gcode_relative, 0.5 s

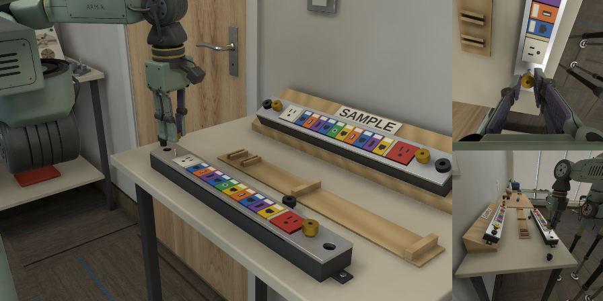R 505 48 94, 1 1 -100, -98 -21 -1, 22. Base. Camera 51 -738 438, 55 73 -40, 80 -61 -2

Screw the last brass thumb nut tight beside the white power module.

G91 G1 X-0.8 Y-2.6 Z-6.3 A0.0 B0.2 C1.5 S12.2
